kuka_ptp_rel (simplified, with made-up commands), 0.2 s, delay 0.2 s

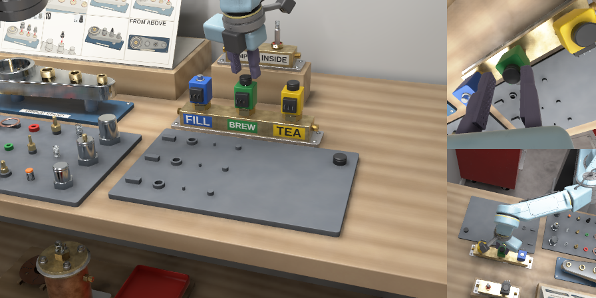R joints 12 73 -70 51 47 90 112, 672 -397 121, 23 -7 -97, -33 -94 -1, 31. Torso joints 502. Camera -237 -680 496, 82 31 -49, 34 -94 -3

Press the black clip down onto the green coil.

PTP_REL {A1 -0.92, A2 -0.03, A3 0.03, A4 0.91, A5 0.22, A6 -0.53, A7 0.26}
